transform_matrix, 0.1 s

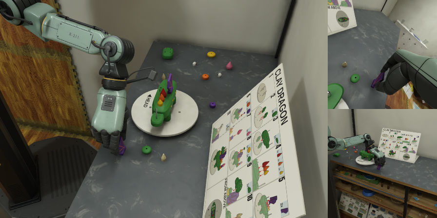R 312 -435 56, 0 1 -100, -54 -84 -1, 19, tips 19 28 148, 20 82 150, 8 52 84, -13 48 75. Base. Camera 251 -992 715, 24 68 -69, 94 -34 -1
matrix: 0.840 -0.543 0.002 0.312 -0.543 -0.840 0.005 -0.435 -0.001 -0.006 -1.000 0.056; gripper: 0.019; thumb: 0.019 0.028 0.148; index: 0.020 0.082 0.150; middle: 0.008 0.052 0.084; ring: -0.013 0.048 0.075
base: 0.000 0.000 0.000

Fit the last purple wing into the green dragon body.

matrix: 0.840 -0.543 -0.002 0.313 -0.543 -0.840 0.007 -0.434 -0.005 -0.005 -1.000 0.075; gripper: 0.004; thumb: 0.020 0.040 0.146; index: 0.022 0.069 0.147; middle: 0.008 0.052 0.080; ring: -0.013 0.048 0.072
